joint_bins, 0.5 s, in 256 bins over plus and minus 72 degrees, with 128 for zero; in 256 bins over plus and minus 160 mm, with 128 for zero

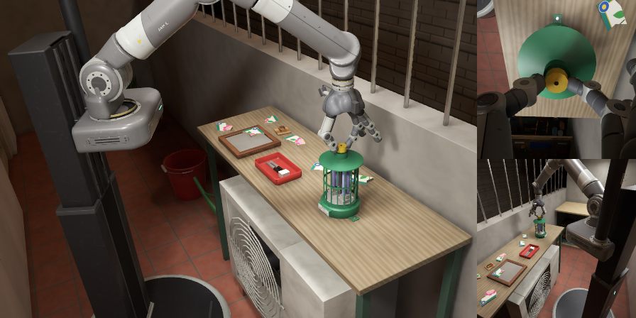R joints 3 48 3 80 -20 61 -42, 709 -8 232, 0 0 -100, 89 46 0, 25, tips 0 -26 175, 30 97 175, 0 23 177, -30 107 171. Torso joints 906. Base. Camera 517 -1191 883, -8 86 -50, 99 4 -10

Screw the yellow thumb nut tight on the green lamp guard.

112 129 104 128 150 128 220 18 128 128 128 128 126 129 128 128 128 128 128 128 128 128 128 128
